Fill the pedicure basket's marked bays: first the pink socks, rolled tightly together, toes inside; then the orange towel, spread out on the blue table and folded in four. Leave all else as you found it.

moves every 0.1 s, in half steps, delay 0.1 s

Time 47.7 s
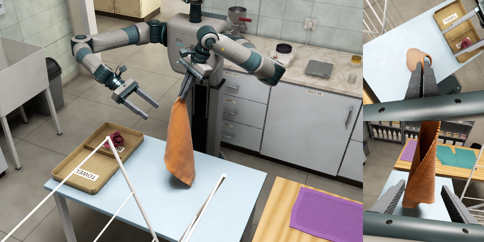C536 R471721574579547460455500411084e380691678 L501693560465594499437478574004e593676583

hold
hold
hold
hold
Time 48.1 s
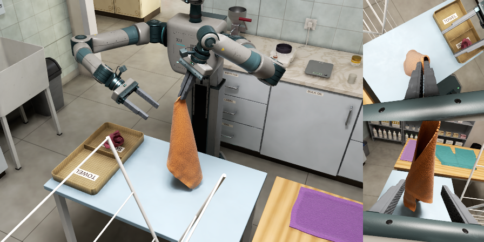C536 R471721574579547460455500411084e380691678 L501693560465594499437478574004e593676583

hold
hold
hold
hold
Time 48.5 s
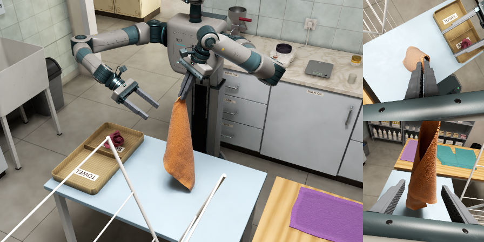C536 R471721574579547460455500411084e380691678 L501693560465594499437478574004e593676583

hold
hold
hold
hold
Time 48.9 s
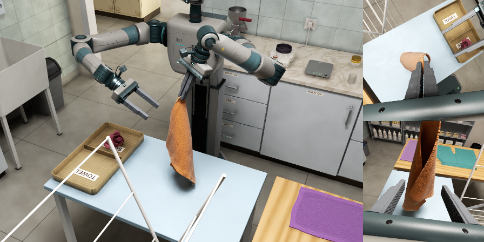C536 R471721574579547460455500411084e380691678 L501693560465594499437478574004e593676583

hold
hold
hold
hold
